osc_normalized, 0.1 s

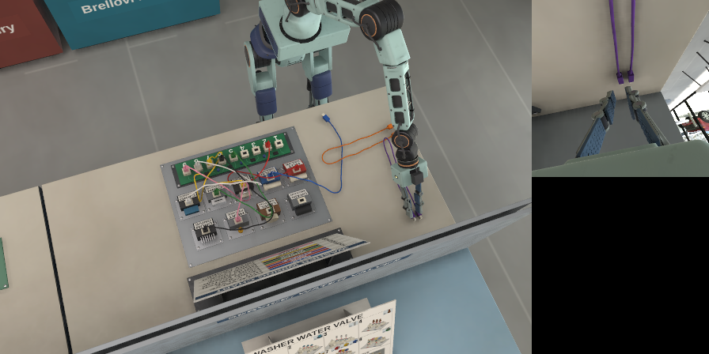R 756 133 59, 64 7 -77, -10 100 0, 24. Base. Camera 1027 -538 1550, -34 15 -93, 34 94 3

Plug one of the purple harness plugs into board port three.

[0.001, -0.002, -0.004, 0.000, 0.000, 0.000, 0.65, 0.000, 0.000, 0.000]
